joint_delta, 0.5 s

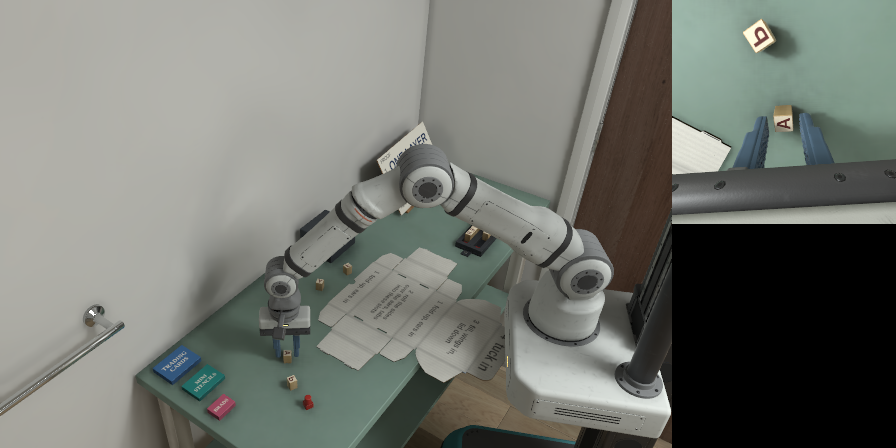R joints -12 52 85 0 43 -91, 661 129 29, -1 0 -100, 97 23 -1, 31. Torso joints 516. Base. Camera 365 1089 1123, 15 -79 -59, -98 -19 1

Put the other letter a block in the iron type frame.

R500500500500500500469 B500500500
